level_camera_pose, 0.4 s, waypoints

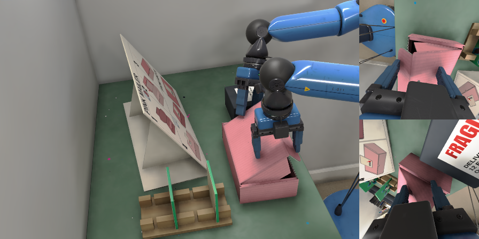R 128 716 880, -20 84 -51, 72 48 50, 53. L 173 694 698, 6 100 2, -100 6 -6, 87. Base. Camera 815, -6 64 77, 100 10 0
R532679470480584449572548550053 L543673424506600502400506494087 B500500500

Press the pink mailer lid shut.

R532679470480584449572548551053 L542675424491600501401491494059
